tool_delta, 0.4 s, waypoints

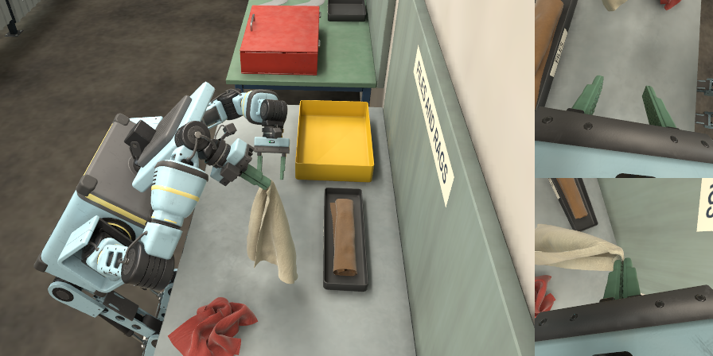R -28 849 964, 78 62 -8, 61 -79 -7, 2. L -17 1100 1284, -6 76 -64, -100 -1 9, 59. Base. Camera 1276, -2 65 76, 100 3 0

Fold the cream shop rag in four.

R506500501505494532498 L500500500 B501500500
